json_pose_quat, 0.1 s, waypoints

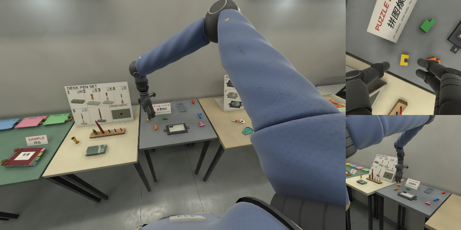R 818 22 847, 0 0 -100, -93 -38 0, 66, tips 0 -45 172, 15 43 173, -15 43 173. Camera 139 -21 1445, 71 -16 -68, -22 -98 0
{"arm": {"position": [0.818, 0.022, 0.847], "rotation": [0.001, -0.830, 0.558, -0.001], "gripper": 0.066, "thumb": [0.000, -0.045, 0.172], "index": [0.015, 0.043, 0.173], "middle": [-0.015, 0.043, 0.173]}}

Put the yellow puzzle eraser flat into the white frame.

{"arm": {"position": [0.818, 0.022, 0.843], "rotation": [0.001, -0.828, 0.561, -0.001], "gripper": 0.042, "thumb": [0.000, -0.032, 0.159], "index": [0.015, 0.031, 0.160], "middle": [-0.015, 0.031, 0.160]}}
